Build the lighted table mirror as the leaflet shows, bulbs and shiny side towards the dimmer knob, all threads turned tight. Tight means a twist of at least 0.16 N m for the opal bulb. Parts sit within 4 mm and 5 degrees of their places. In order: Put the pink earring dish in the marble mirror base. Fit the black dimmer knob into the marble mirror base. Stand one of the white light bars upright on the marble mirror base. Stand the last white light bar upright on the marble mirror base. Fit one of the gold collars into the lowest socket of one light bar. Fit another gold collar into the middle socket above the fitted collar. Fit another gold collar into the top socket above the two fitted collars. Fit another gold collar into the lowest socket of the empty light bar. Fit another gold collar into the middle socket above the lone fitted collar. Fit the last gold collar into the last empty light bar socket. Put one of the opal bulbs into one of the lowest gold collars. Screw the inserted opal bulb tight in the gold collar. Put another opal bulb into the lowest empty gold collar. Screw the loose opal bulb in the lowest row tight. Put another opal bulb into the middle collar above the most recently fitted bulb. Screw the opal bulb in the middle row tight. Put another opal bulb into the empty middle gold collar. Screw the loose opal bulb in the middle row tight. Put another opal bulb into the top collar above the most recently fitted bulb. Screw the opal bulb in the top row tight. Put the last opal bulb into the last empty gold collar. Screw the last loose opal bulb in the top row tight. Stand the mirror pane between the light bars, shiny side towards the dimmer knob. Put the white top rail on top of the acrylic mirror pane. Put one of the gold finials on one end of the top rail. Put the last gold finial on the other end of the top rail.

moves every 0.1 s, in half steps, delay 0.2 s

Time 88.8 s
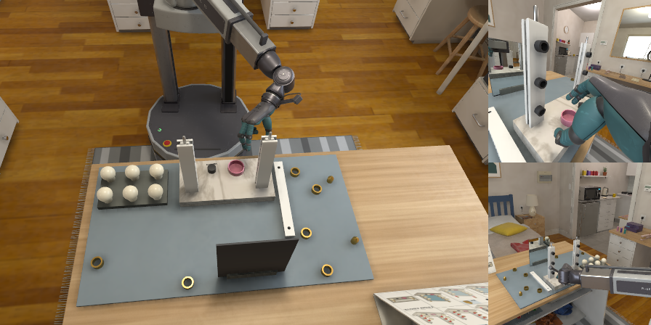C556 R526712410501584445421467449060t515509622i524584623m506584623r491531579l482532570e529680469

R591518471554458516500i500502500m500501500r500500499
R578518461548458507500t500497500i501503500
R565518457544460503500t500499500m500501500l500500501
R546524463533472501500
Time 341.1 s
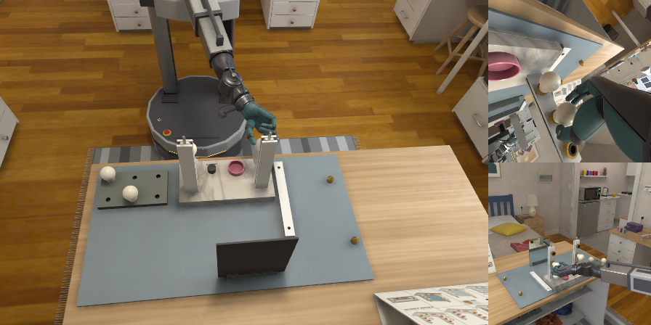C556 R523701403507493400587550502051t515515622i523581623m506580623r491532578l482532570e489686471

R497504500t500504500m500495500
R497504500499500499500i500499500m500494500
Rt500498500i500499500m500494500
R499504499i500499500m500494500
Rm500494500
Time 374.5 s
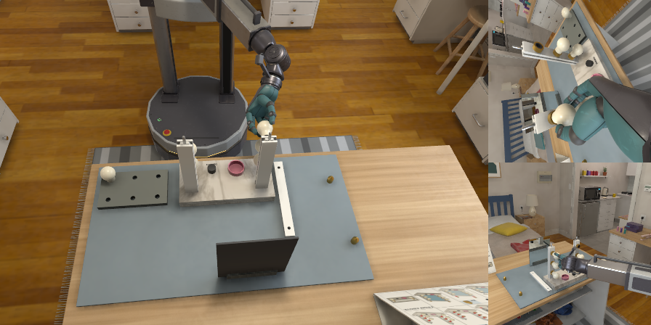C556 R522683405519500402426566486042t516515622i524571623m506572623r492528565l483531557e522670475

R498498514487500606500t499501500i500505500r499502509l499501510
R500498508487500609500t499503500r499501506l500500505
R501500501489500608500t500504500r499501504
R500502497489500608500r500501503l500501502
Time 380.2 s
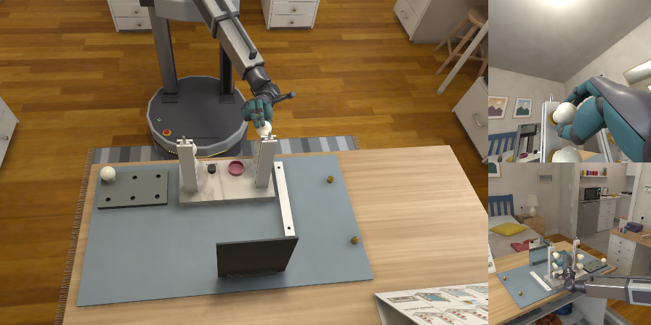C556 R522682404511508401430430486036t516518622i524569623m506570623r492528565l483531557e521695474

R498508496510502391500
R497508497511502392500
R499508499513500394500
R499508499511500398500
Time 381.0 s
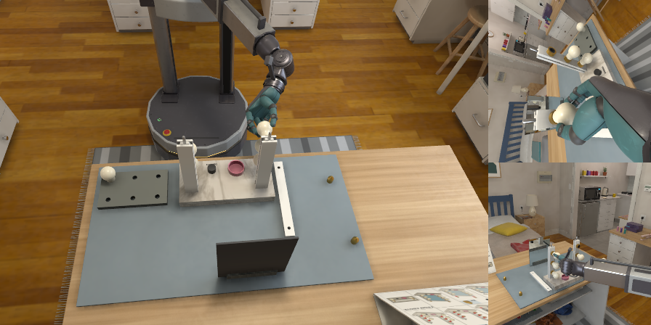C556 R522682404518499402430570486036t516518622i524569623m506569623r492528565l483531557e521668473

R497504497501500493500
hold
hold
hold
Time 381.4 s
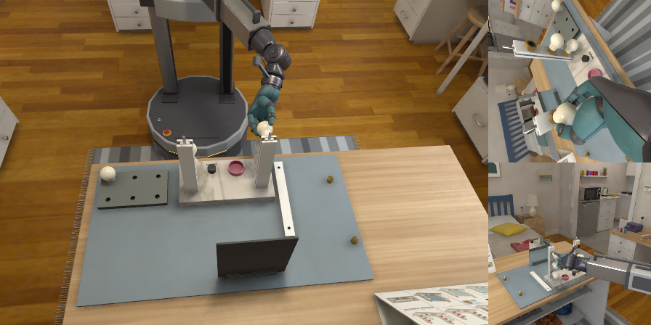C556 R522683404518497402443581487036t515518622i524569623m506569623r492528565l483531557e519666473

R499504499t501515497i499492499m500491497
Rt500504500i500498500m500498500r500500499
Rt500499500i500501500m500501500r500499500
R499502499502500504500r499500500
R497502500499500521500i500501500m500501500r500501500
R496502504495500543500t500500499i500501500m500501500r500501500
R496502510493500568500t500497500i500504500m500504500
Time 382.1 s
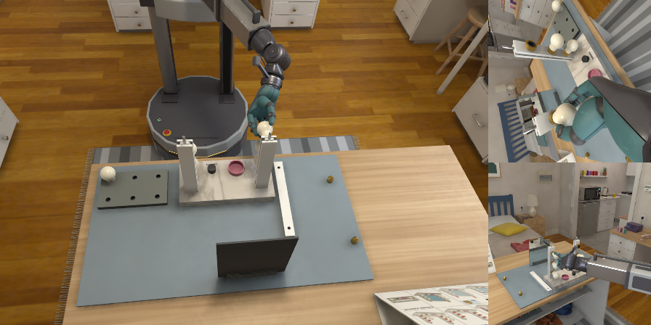C556 R522683404518498402440579488040t515516622i524571623m506571624r492528566l483530557e520667474

R496500513492500589500t499494500i500509500m500509499r500500503l500500502
R499498513490500601500t499495500r499501505l499500508
R499498513489500605500t499500500r499501505l499500506
R500500508489500608500t500503500l499501509
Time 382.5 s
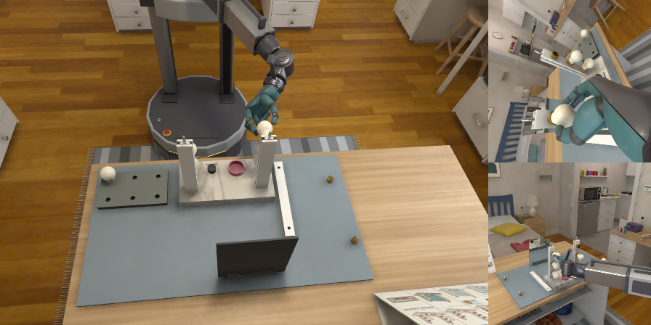C556 R522682407518503402408535484051t515511622i524577623m506577623r492529567l483530558e525677477

R501500501489500608500t500504500r500501503
R501500499489500608500t500503500r500501503l500501505
R501500499489500608500r500501503
R501502499489498608500r500501503l501501502
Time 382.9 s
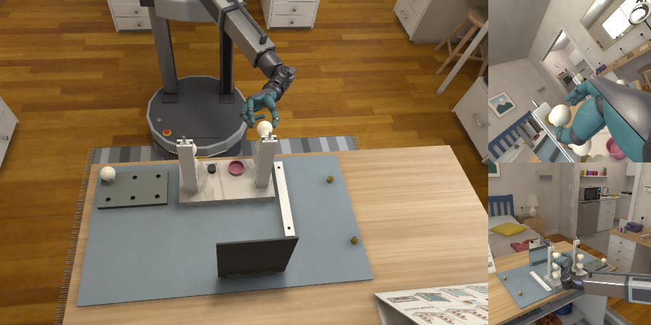C556 R522682408513508401411457484052t515513622i524580623m506580623r492530574l482531567e523693478

R503502497489498608500r500501503l501501502
R503504497489498608500l500501502
R503506497489498608500
R501506499489498608500
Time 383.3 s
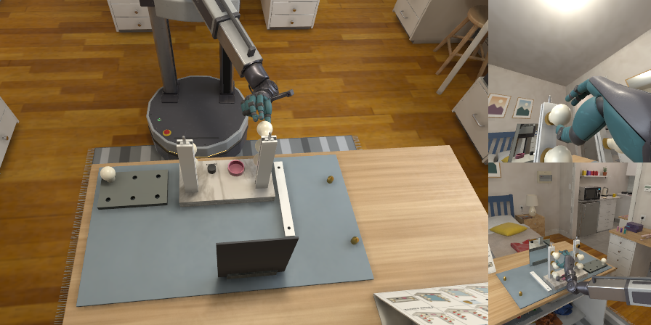C556 R522681408506508401471405490051t515515622i524580623m506580623r492531578l482532569e509701477

R501504499490498609500
R501506499490498609500
R499506499491498608500
R497508497491498608500
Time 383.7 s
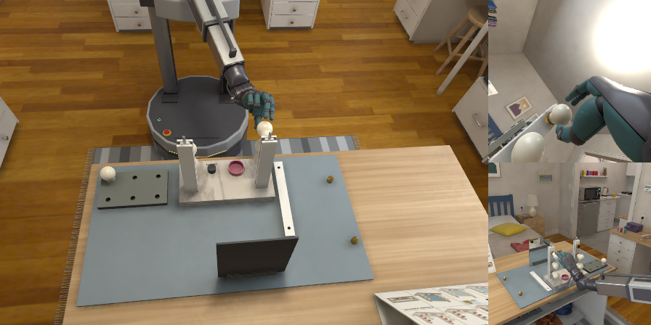C556 R523682408501503400549413498050t515515622i524580623m506580623r492532578l482532570e494698477

R497508497491498605500
R497508492493498598500
R495506487494498588500
R495504485495500581500
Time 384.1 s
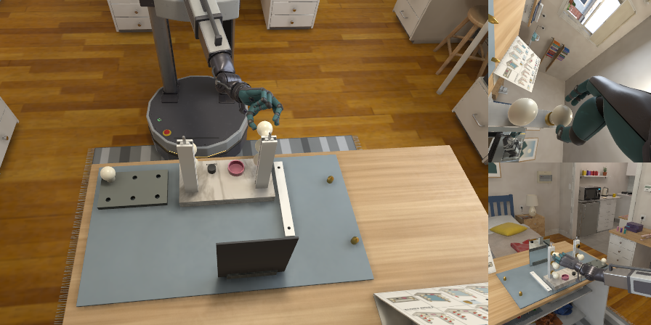C556 R523683408502496400597474503050t515515622i524580623m506580623r492532578l482532570e486685476

R497504486493500574500
R497504486493500568500
R497504486496500562500
R497506489496500557500
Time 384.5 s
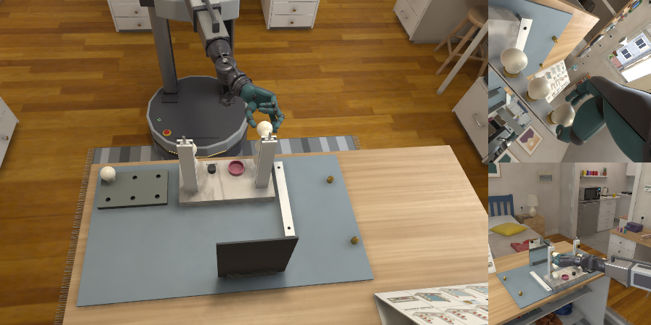C556 R523683406505493400595532503050t515515622i524580623m506580623r492532578l482532570e487673474

R496504490497500541500
R497504494499500521500
R497504497
hold
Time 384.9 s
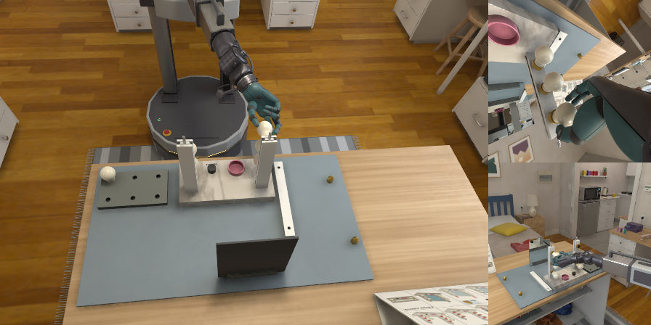C556 R523682404508491401577564501050t515515622i524580623m506580623r492532578l482532570e491668472

hold
R499504499500502497500t500503500i500498500m501497500
Rt500504500i500496500m501495500
R500504497501502499500t500504500i500496500m500495500
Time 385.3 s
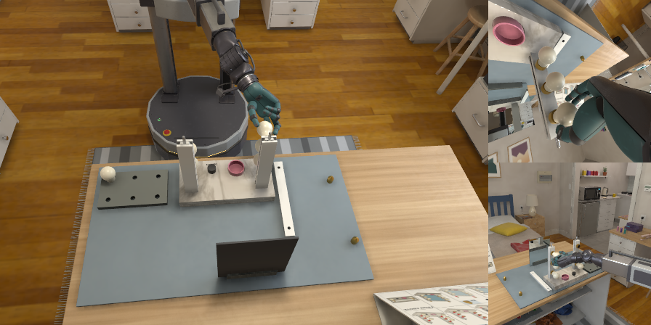C556 R523683404508492401577564500050t515515622i524579623m506580623r492532578l482532570e491668473

R500504497501502499500t500498500i500495500m500495500
Ri500494500m500495500
R497504497i500494500m500495500
Ri500494500m500495500
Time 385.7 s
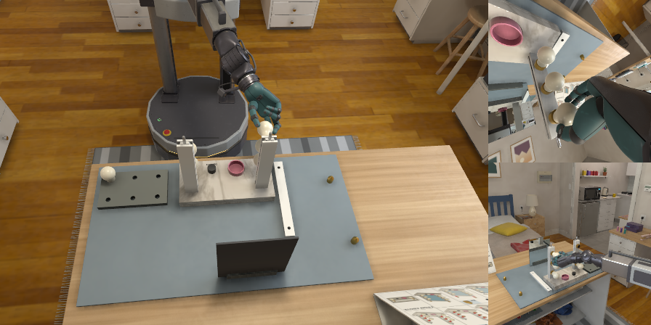C556 R523683404506492401577563500043t515515622i524573623m506573623r492532578l482532570e492668473

Ri500493500m500495500
Ri500499500m500498500
R497504497500500497500t500510499i499495499m500497499r500499498l501500499
R497502497501500479500t501519497i498491498m500494498r500499496l501499496
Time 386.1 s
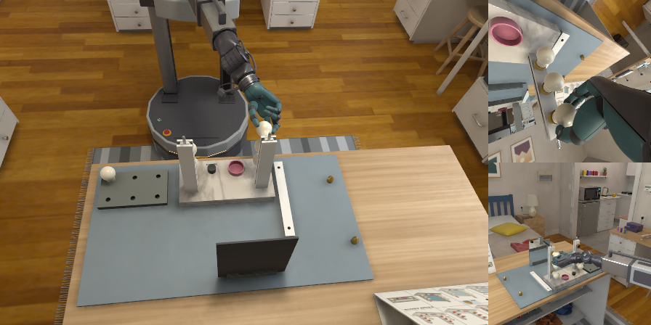C556 R523683404506492401577563500040t515514622i524569624m506569623r492532578l482532570e492668473

R499502499503500459500t502525494i498487497m499490496l502499496
R500502497504500446500m499489496r500499496l502499496
R500502497504498440500t503525494i498484497m499487496r500499496l502500496
R499502499505498436500r500499496l501499496
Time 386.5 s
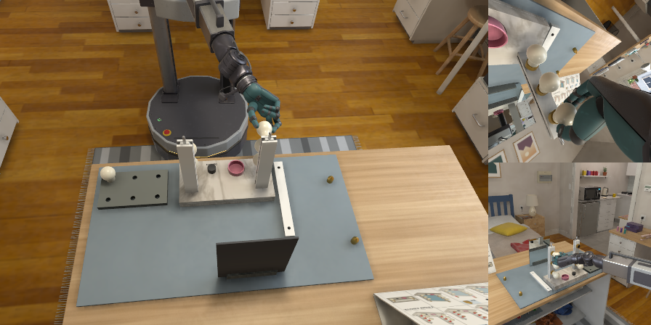C556 R523683404504493400591541501037t514517622i524568623m506569623r492531575l483531566e489673473

R499502499507500429500r500499496l501499496
R500500497506500421500i498486497r500499496l501499496
R500500497506500412500t504526493r500499496
R497500497507500402500m500489496r500499496
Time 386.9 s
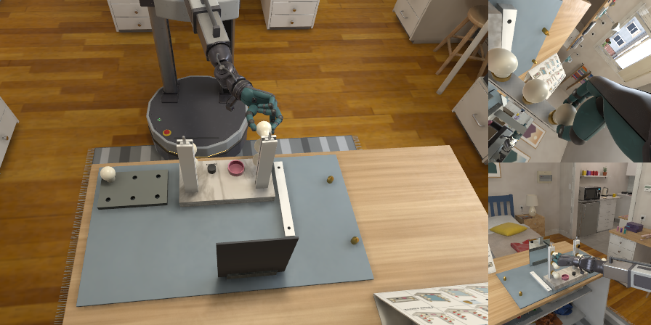C556 R524682404502496400599490502036t514516622i524567623m506567623r492529570l484530561e487683472

R496500496509498395500r500499496l500501499
R496500496509500392500
R496502496508500389500
R496504496508500389500t505526493r500500497l500501499
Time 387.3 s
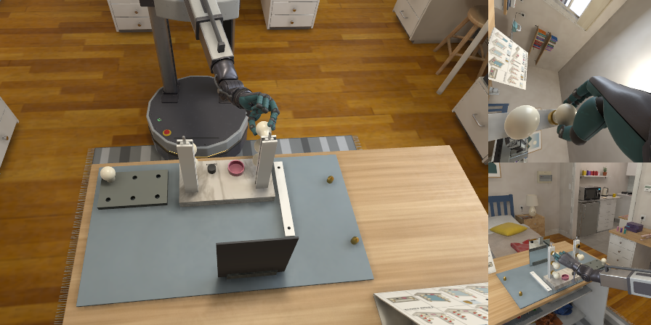C556 R523682404501502400565424499036t513516622i524567623m506568623r492528567l484530558e492696472

R496504496509500392500
R496504496510500391500
R496506496510500391500t506524494i498484496m499486495r499501498
R497506497510502391500
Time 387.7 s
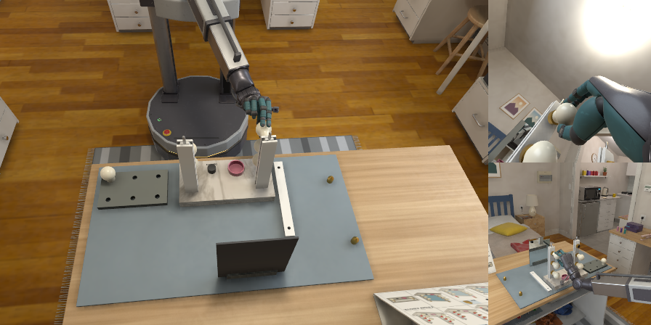C556 R522681404506507400490401492037t514517622i524569624m506569623r492528565l483531556e507702472

R498506496510502391500
R498506496508502389500
R498506496510502391500
R497506497510502391500t501524494m500488495
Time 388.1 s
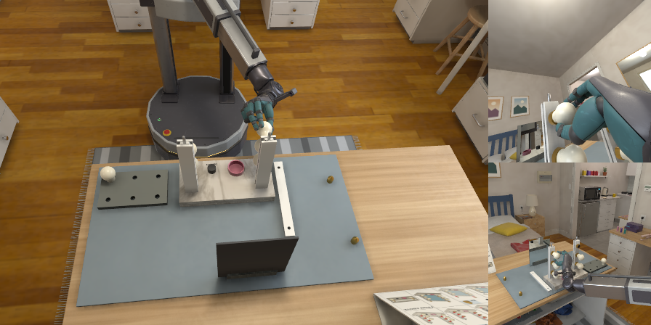C556 R522682403512508401421440485036t517517622i524569623m505568623r492529564l483531556e522695473

R499506499510502391500
R497506497511502392500
R499506499511502392500
R499506499511502398500
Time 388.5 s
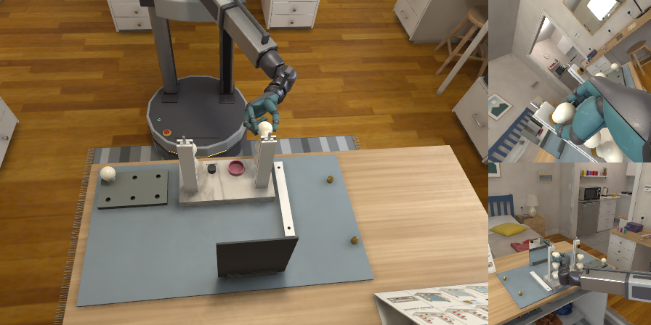C556 R522682403517503402403517483036t516517622i524568623m506567623r492529564l483531556e526680473

R500506497510500408500
R500504497508500428500
R499504499506500453500
R497502497504500479500
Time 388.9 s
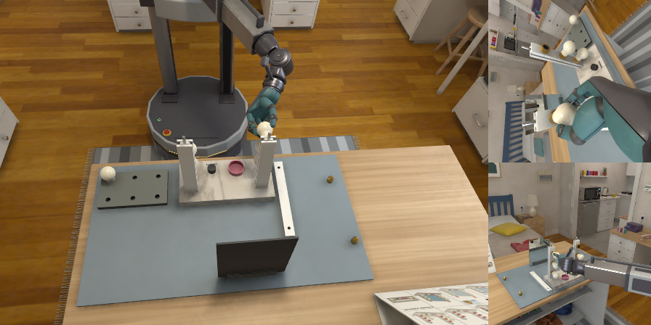C556 R522683403518498402436576487036t515517622i524568623m506568623r492529564l483531556e520668473

R497502497503500494500
R499502499
hold
Rt502515497i499491498m500493497r500500499
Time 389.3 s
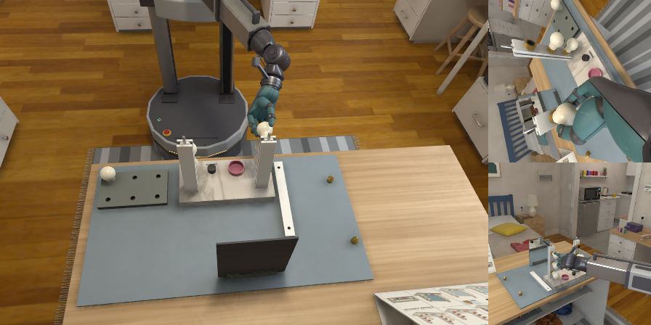C556 R522683403518497402444582487038t514516622i524569623m506569623r492529564l483531556e519666473

Rt500503500i500498500m500499500r500500499
Rt500499500i500501500m500501500r499500500
Rr499500500
R497502500500500508500t500499500i499500500r500500499
R496502502499500527500i500501500m500501500r500500499
R497502506496500551500t500496500i500503500m500504500
R496502510492500575500t501494499i500509499m500511499r500500503l500499504
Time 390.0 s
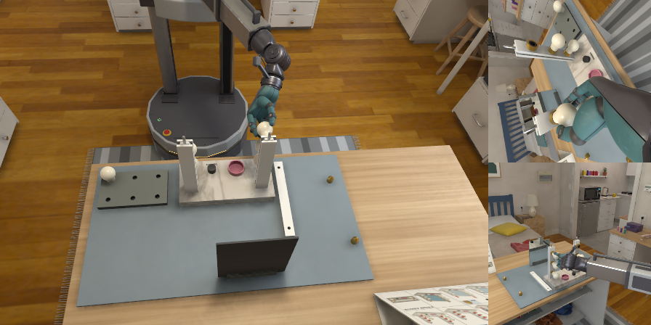C556 R522683404518499402437576487041t514514622i524570624m506571623r492529565l483531556e520667473

R496500513490500592500i500510499l500500509
R498500514489500602500t501500500i500507500m501505500r500502509l500499508
R497500511490500606500t500503500l500501508
R500500506489500608500t500504500r500500505
